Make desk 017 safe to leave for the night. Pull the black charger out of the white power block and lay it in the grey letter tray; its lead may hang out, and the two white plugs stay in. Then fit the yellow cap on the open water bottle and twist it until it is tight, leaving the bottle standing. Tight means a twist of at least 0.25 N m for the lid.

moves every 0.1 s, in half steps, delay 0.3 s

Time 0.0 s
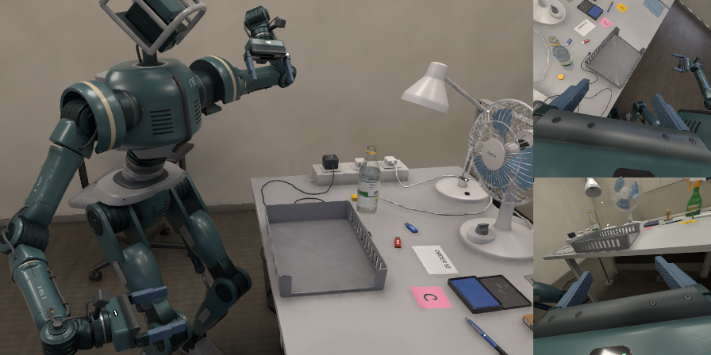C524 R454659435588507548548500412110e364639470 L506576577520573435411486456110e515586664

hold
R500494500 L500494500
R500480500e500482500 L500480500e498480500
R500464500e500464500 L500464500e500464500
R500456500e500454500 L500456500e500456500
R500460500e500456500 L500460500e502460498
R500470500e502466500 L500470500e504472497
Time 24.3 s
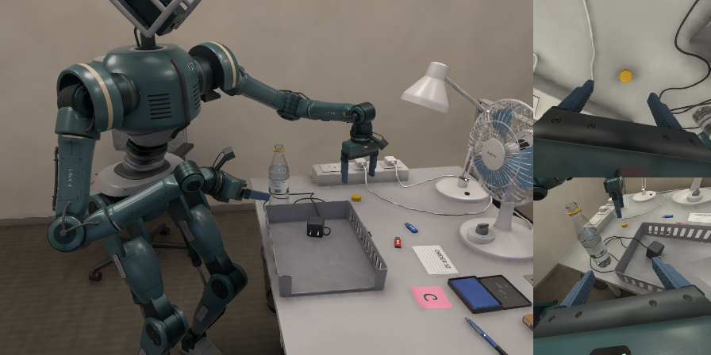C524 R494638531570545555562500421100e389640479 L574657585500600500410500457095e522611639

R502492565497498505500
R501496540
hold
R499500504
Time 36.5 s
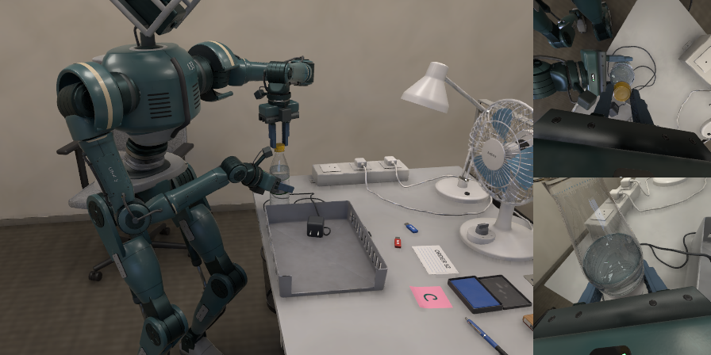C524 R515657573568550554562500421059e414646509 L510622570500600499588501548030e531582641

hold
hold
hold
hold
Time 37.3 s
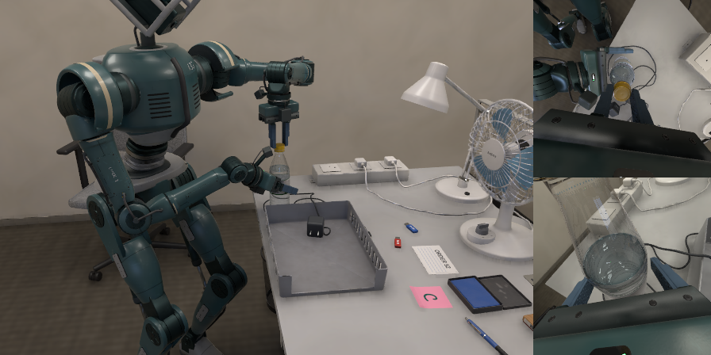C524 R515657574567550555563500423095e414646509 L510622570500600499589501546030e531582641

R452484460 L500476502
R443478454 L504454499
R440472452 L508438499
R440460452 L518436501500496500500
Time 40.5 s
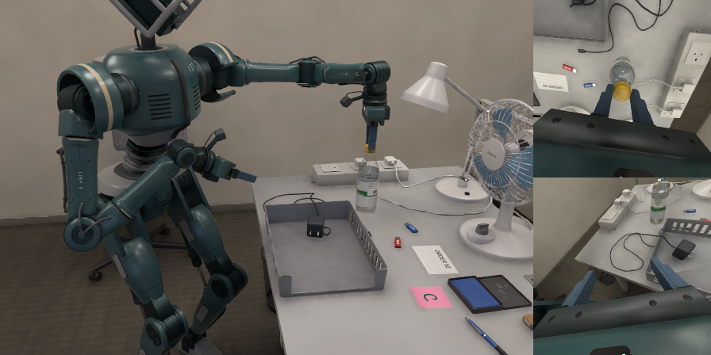C524 R485634548567550555563500423095e392644485 L577623564500600500506500600030e537580628

hold
hold
hold
L498492500
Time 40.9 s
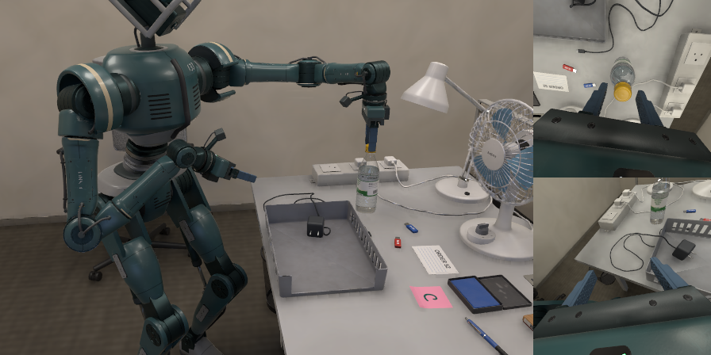C524 R484634548567550555563500423095e392644485 L577623564500600500506500600055e537580628

L498476500
L486466501
L464466501
L438470503
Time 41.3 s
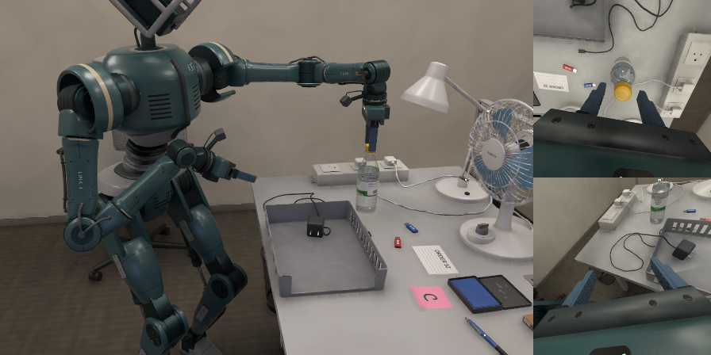C524 R485634548567550555563500423095e392644485 L577622564500600500506500600055e537580628

L416474506500500498500
L406478507500500490500
L410484507498500478500
L415488504498500470500
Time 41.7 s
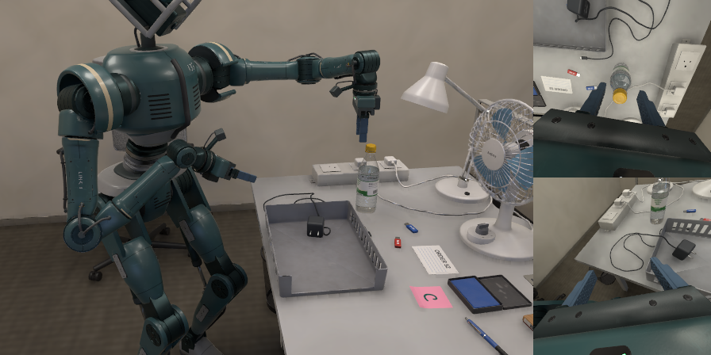C524 R484634548567550555563500423095e392644485 L567615565501600500506500600055e536578631

L417490503498500468500
L429492503497500472500
L448494504498500480500
L470496504500500488500
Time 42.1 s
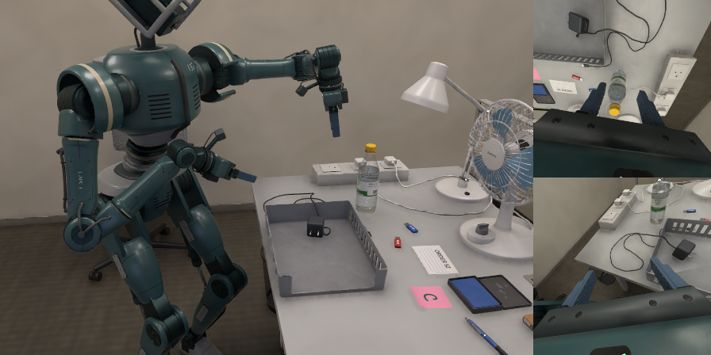C524 R484634548567550555563500423095e392644485 L549611566518598499506500600055e533577639

L488498500
hold
hold
hold
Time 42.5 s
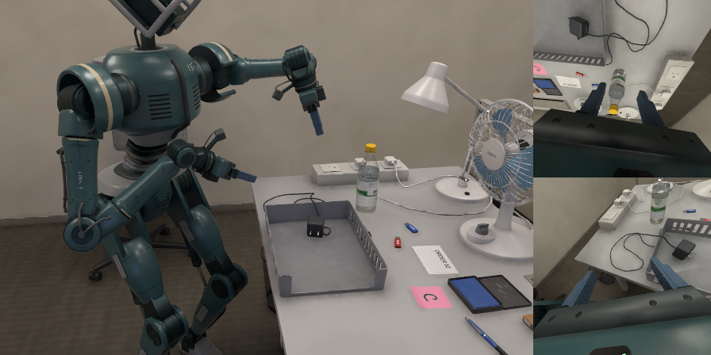C524 R484634548567550555563500423095e392644485 L539610567531595497506501600055e532576641

hold
hold
hold
hold
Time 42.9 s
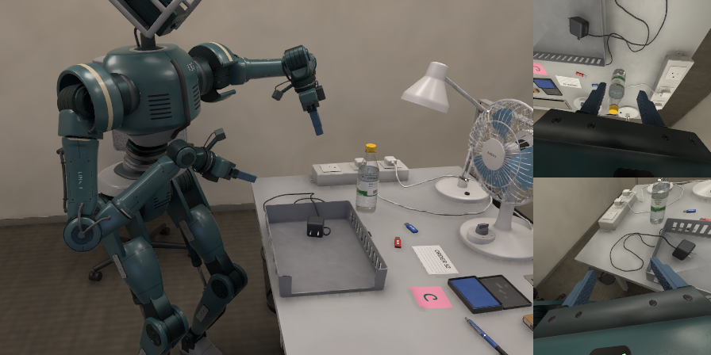C524 R484634548567550555563500423095e392644485 L539610567531595498506500600055e532576641

hold
hold
hold
hold
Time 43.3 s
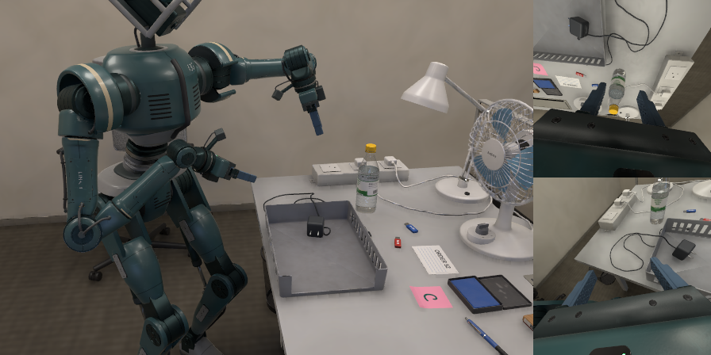C524 R484634548567550555563500423095e392644485 L539610567531595498506500600055e532576641

hold
hold
hold
hold
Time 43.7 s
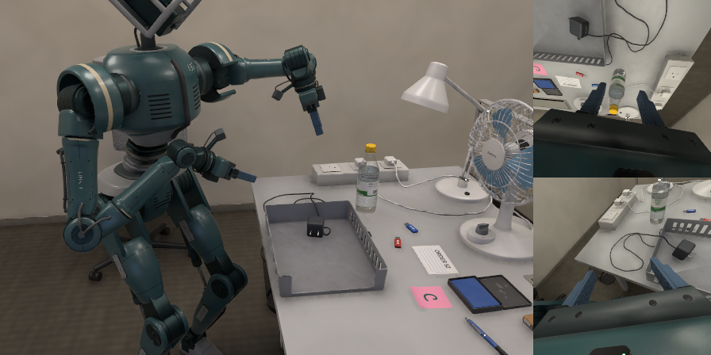C524 R484634548567550555563500423095e392644485 L539610567531595498506500600055e532576641

done
